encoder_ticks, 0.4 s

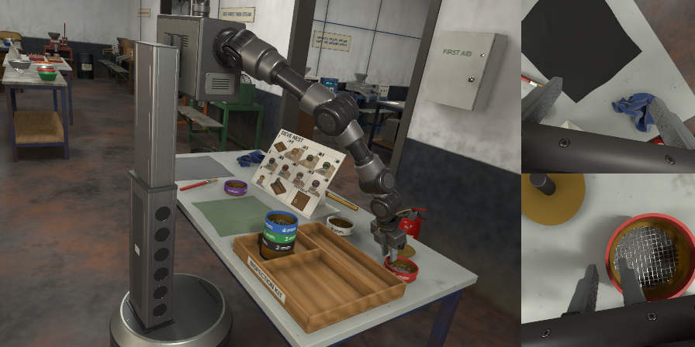R joints 42 67 -108 45 -5 19 105, 385 -757 45, 36 -6 -93, -18 -98 0, 26. L joints 111 65 -122 144 -75 -5 105, 320 379 323, 0 -1 -100, 87 50 -1, 110. Torso joints 934. Base. Camera -649 -1288 654, 60 72 -34, 79 -60 12
2523,2807,825,2561,1993,2269,3238,26,3315,2793,656,3685,1193,1994,3245,110,934,0,0,2048

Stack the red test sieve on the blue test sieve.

2494,2769,836,2496,2007,2292,3247,26,3315,2793,656,3685,1193,1994,3244,110,934,0,0,2048
